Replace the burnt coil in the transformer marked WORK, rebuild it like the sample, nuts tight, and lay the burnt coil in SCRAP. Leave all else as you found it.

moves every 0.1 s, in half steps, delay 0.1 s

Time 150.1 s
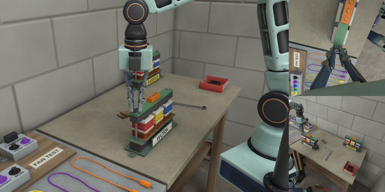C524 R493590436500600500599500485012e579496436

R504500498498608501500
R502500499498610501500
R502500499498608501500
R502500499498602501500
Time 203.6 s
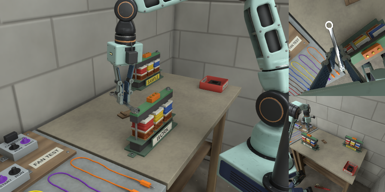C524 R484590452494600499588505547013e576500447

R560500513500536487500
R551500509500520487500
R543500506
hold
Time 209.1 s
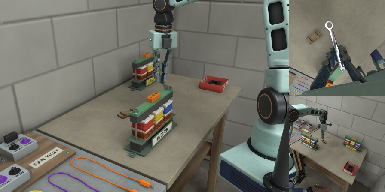C524 R518590500498600500598502522013e590498451

R570500488499574494500
R567502478497570493500
R562502472497564493500
R557502466494556492500
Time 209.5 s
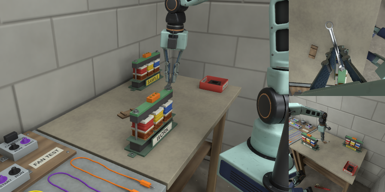C524 R529590499497600502593504463013e593494437

R549502463494548492500
R542502462492540493500
R533502466492524493500
hold
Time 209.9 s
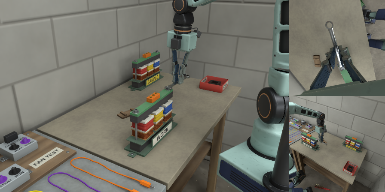C524 R534590496497600503575504434013e593494430

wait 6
R519500475
hold
hold
hold
hold
hold
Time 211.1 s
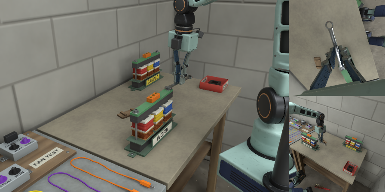C524 R535590496498600503574504433013e593494430

R519500475491498495500
hold
hold
Re495500498
R520500473491502495500
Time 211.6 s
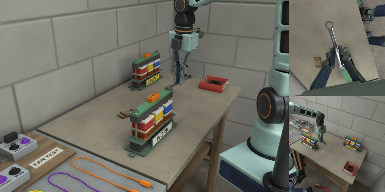C524 R535590496497600503574504433013e593494430

R527500465491516495500
R531500454491532495500
R531500445491544495500e521498483
R529500440489546496500
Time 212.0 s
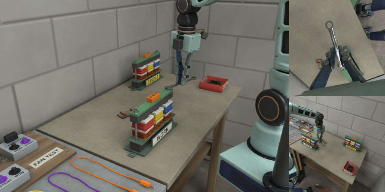C524 R537590494498600504560505420013e595493426

R526500434489552496500
R523500433489548496500
R514500447488524497500
hold
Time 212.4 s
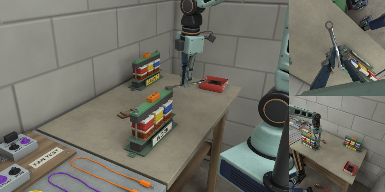C524 R540590489499600506536506407013e600493423

hold
R502502481488498497500
R499502503488494497500
R500502509490492498500
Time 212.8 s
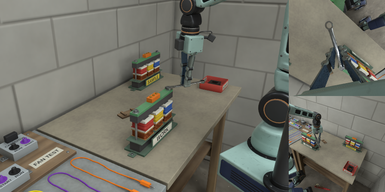C524 R540590489499600502537502407013e597493426

R506500513
R514498515500496500500
R518494518
R517486516500498500500
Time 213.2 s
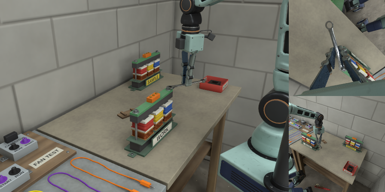C524 R542590493500600500540500409013e596493427

R513476514502500499500
R510474520502510499500
R508482530500524500500
R510520548498542501500
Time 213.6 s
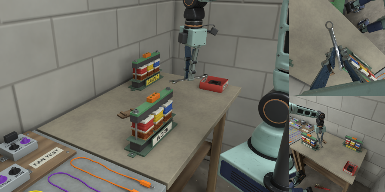C524 R544585496500600500536500407013e596493427

R511558564500556500500
R511578573500560500500
R513578572502562499500
R513580569503564501500
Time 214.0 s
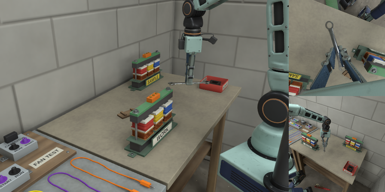C524 R547598510500600499496499400013e588495437

R511584564503560501500
R507592546503538501500e452526552
R503594525503516501500
R502578508
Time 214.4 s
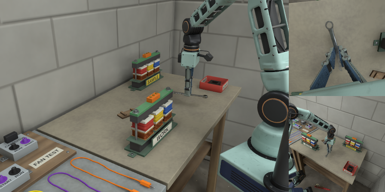C524 R549619521500600500461500408013e576501452

R501556502
R499536498500500500500
R497522499
hold
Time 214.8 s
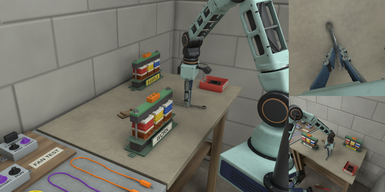C524 R549628522500600500461500408013e573503455

hold
R500504500500498500515
hold
hold
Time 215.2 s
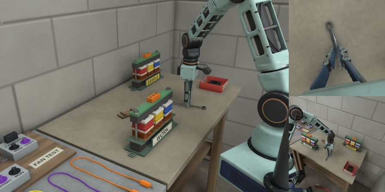C524 R549628522500600500461500408019e573504456

hold
R499500498
R499480498
R501454497
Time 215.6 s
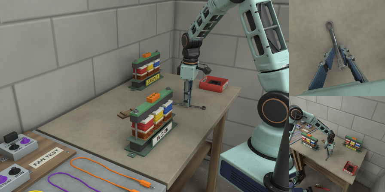C524 R549627522500600500461500408028e573503455

R506428490
R510418480
R518424464
R523434456
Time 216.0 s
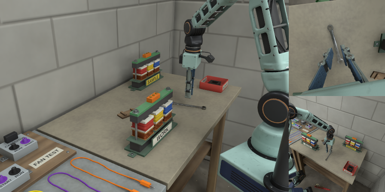C524 R550612519500600501461501408028e578499448

R522456458
R518474469
R509488482
hold
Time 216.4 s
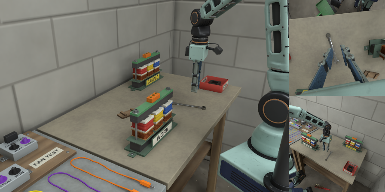C524 R555604510500600501461500408028e587495438

hold
hold
hold
hold
